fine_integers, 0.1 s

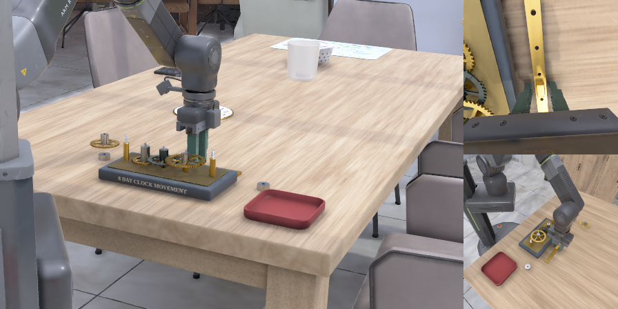R 411 -446 779, 0 0 -100, 75 -66 0, 29. Base. Camera -1093 -39 1301, 90 -29 -31, -29 -95 4
41071,-44601,77902,28600,12956,40,2950,0,0,0

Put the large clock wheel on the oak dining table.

41089,-44496,78503,28596,12959,62,2950,-1,12,0
